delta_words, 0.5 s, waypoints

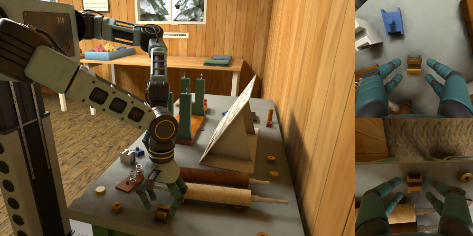R -36 433 519, 0 100 0, -96 0 29, 49, tips 19 -33 131, 19 33 131, -19 33 131, -19 -33 131. L -62 434 816, 0 100 1, 75 0 66, 49, tips 19 33 131, 19 -33 131, -19 -33 131, -19 33 131. Base. Camera 481, 0 36 93, 100 -1 0

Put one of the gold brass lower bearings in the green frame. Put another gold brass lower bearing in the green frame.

R left 2 down 22 away 1 tipaway 0 open 1t500500500i500500500m500500500r500500500 L right 1 down 22 tipaway 0 open 1t500500500i500500500m500500500r500499500 B500500500
